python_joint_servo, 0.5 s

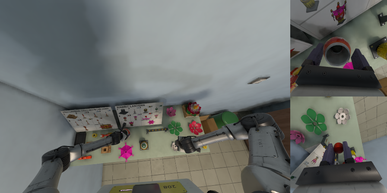R joints 53 50 -133 121 19 -56 -151, 173 -260 239, 0 0 -100, -98 22 0, 25. L joints 20 38 -89 85 6 -34 -133, 286 182 103, 29 -23 -93, -63 -78 0, 80. Torso joints 732. Base. Camera 219 -4 1057, 40 -2 -91, -6 -100 0
right.servo_j([0.932, 0.868, -2.329, 2.112, 0.329, -0.981, -2.631])
right.gripper.move(0.025)
left.servo_j([0.342, 0.657, -1.546, 1.475, 0.112, -0.588, -2.316])
left.gripper.move(0.080)
torso.move(0.732)
base.move(0.000, 0.000, 0.000)

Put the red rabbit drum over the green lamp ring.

right.gripper.move(0.019)
left.servo_j([0.343, 0.656, -1.547, 1.473, 0.115, -0.586, -2.316])
left.gripper.move(0.061)
